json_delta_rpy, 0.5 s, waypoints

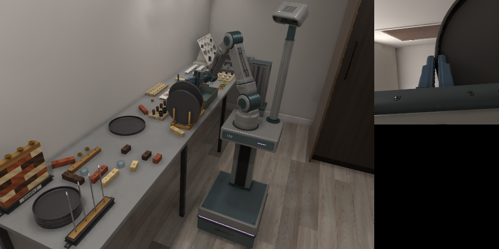R 35 -427 314, 89 -46 4, 4 0 -100, 5. Base. Camera 1639 270 980, -80 -34 -50, -41 91 3

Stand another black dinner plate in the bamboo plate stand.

{"arm": {"position": {"x": -0.9, "y": 0.8, "z": -51.3}, "rotation": {"roll": 0.1, "pitch": -0.3, "yaw": 0.1}, "grip": 0.00}}
